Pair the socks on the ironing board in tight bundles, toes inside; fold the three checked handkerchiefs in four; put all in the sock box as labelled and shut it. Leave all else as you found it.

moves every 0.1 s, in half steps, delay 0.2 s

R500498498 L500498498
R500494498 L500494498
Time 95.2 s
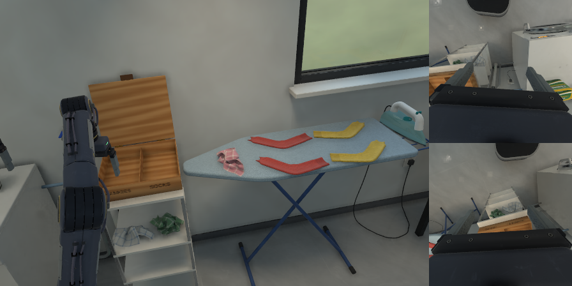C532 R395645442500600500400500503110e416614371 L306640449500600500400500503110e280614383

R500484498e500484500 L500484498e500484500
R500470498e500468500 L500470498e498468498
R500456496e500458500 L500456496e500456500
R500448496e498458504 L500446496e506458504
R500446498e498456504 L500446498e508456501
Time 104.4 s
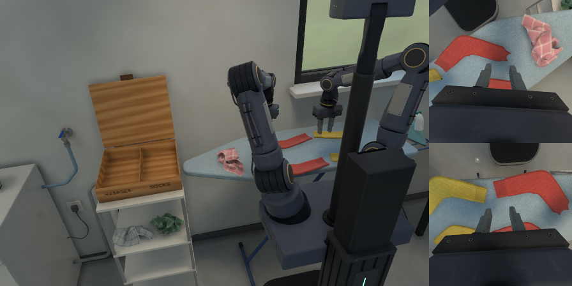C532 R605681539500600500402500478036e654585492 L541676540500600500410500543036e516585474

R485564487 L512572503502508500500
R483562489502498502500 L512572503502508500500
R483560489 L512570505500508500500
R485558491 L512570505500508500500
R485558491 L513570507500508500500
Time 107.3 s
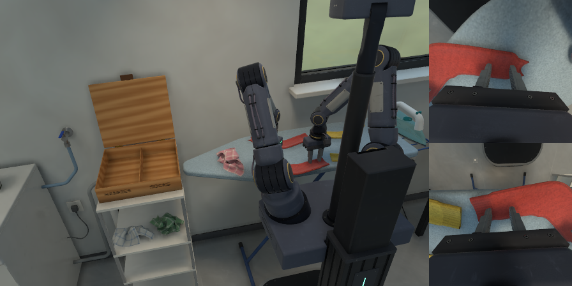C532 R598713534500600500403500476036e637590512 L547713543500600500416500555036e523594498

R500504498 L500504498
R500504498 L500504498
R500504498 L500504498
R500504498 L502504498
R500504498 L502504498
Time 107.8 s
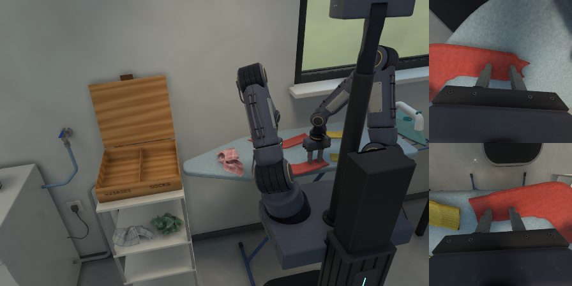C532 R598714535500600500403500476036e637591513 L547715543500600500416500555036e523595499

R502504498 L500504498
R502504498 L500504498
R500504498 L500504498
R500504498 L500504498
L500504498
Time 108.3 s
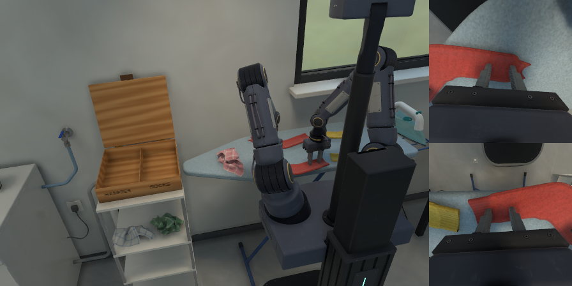C532 R598716534500600500403500476036e636591514 L547716543500600500416500555036e524595500

R500504498 L500504498
hold
hold
hold
R500502498500500500492 L500504498500500500490
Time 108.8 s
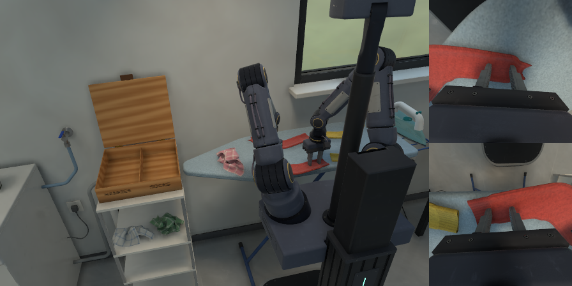C532 R598716534500600500403500476036e635592515 L547716543500600500416500555036e524596500

L500502498500500500490
L500502498500500500490
L500504498500500500497
R500504498
hold
R500502500500500500494 L500502498500500500493
hold
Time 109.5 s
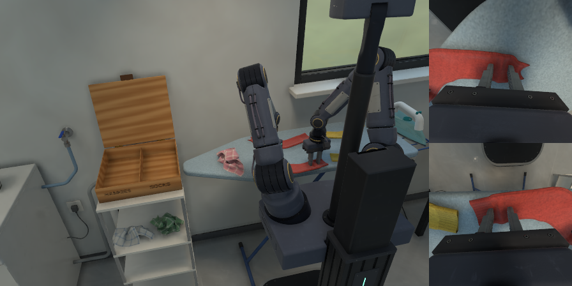C532 R598716534500600500403500476028e635592515 L547716543500600500416500555029e524596500

R502504498 L500504498
hold
hold
L500502498
R502502498500500500494 L500502498500500500494
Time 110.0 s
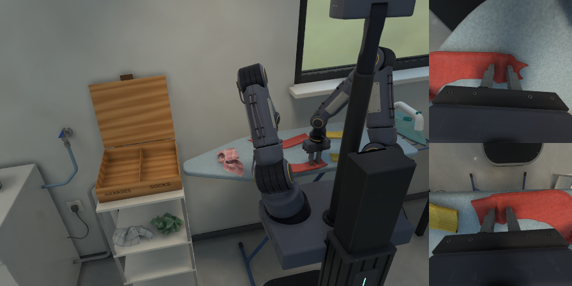C532 R598716535500600500403500476023e635592515 L547716543500600500416500555023e524596500

hold
R500504498 L500504498
hold
hold
L500502498
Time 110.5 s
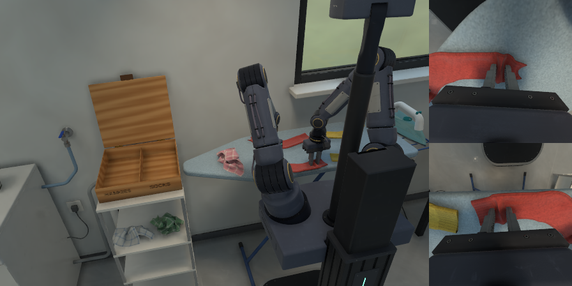C532 R597716535500600500403500476019e635592515 L547716543500600500416500555017e524596500

R502504498500500500493 L500502498500500500493
hold
L500504498
L498504498500500500504
R502502498
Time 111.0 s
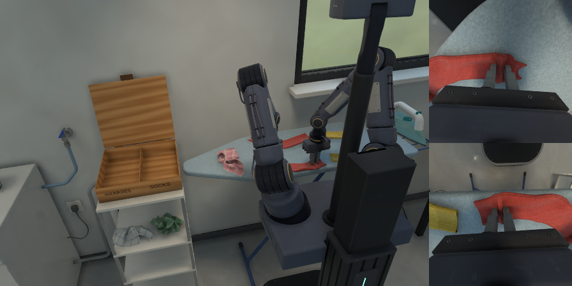C532 R597716535500600500403500476011e635592515 L547716543500600500416500555016e524596500

R502504498
R502504498500500498497 L498502498500500502497
hold
L498504498500500500496
L500504498500500500504
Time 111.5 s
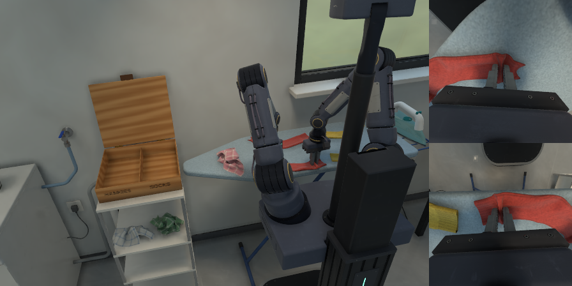C532 R597716535500600500403500476011e635592514 L547716543500600500416500555011e524596500

L498504498500500500504
hold
R502504498500500500495 L498502498500500500490
hold
L500504498
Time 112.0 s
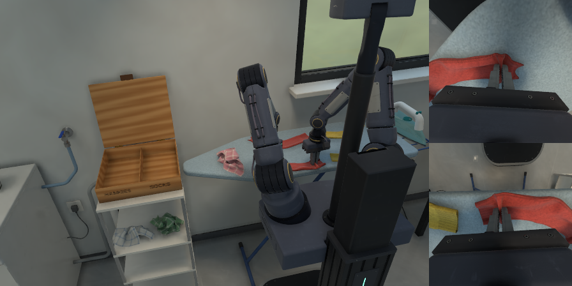C532 R597716535500600500403500476003e635592515 L547716543500600500416500555003e523596500

hold
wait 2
R500482500 L502482500
R498460502498498500500 L504460502500498500500
R496450506 L506450506
R497454510500496500500 L507452508500498502500
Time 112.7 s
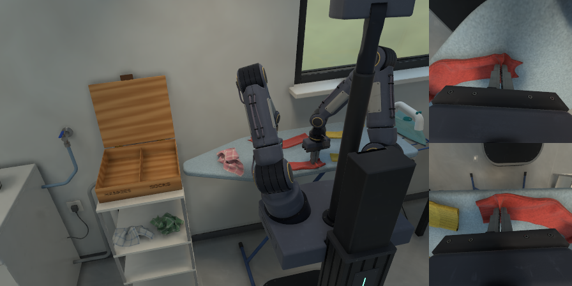C532 R597713535500600500403500476003e637590512 L547713543500600500416500555003e523594498

R495462514 L505460512
R495468518500496500500 L503468516500498500500
R496476526500496500500 L502478522
R497482536500496500500 L502484528500496500500
R496486550500494500500 L501486542
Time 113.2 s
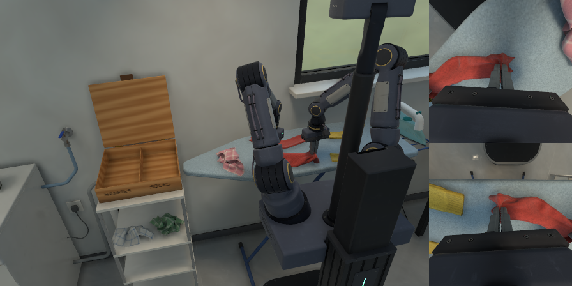C532 R596703540500600500404500473003e642589509 L548703547500600500415500553003e522592494

R495488563500494500500 L498486552500496500500
R493490571500494500500 L495488561500496500500
R494490575500494500500 L495490565500496500500
R494490579502494500500 L495490569500496500500
R494492575502494500500 L493492565502496500500
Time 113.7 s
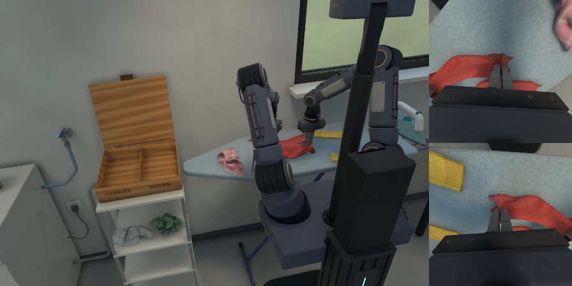C532 R595700557500600499405499468003e640593516 L548700562500600499414500550003e524597502

R495494569502494500500 L493494559502496500500
R495498561502494500500 L494496553502496500500
R496502552500494500500 L496500546500496500500
R495506544500496500500 L495506541
R495512541502496500500 L495512537500498500500
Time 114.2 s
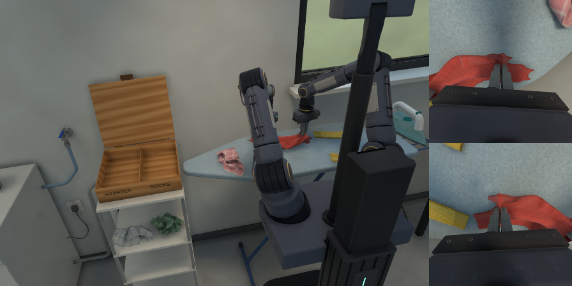C532 R593699575500600499407500462003e637599525 L546699577500600500412500547003e526604511

R495518539502494500500 L495516535502496500500
R495522537 L495522533
R497526534500496500500 L494528531
R496530530500494500500 L494532527500498500500
R498532524 L496530522
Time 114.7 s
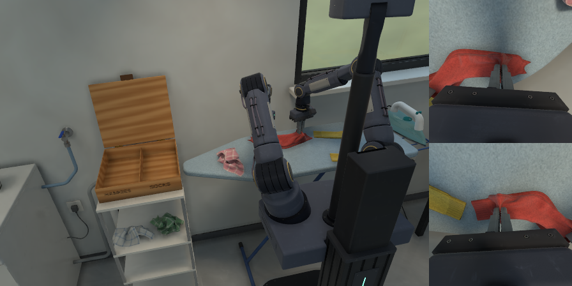C532 R592704586500600499409500459003e634606532 L545704587500600500411500545003e527612518

R499520514502498500500 L497518512
L498506502502498502500
hold
hold
hold
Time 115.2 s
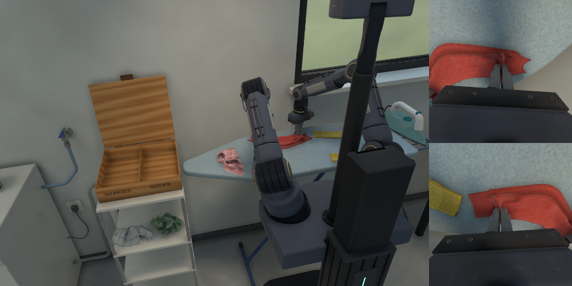C532 R592709589500600500410500457003e632610536 L544709590499600500410499544003e528616521

R498506494 L502506496
R497512490500498500500 L505512490
R497514488 L505516488500500498500
R499514490 L503514490
R499512490 L503514490
R501510492 L503512492
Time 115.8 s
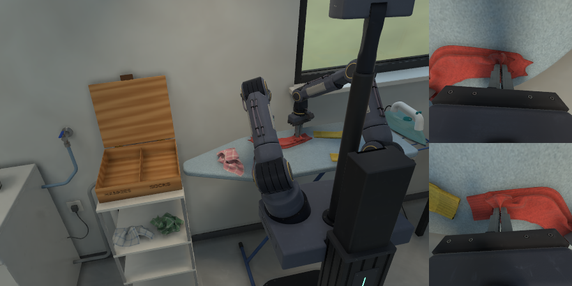C532 R591711588500600500410500457003e632610536 L545711589500600500410500544003e528616521

R500508494 L502508494
R500506496500500500510 L500506496500500500510
R502504498500500500506 L498504498500500500506
R504502498500500500511 L498502498500500500511
R504500500 L496500498
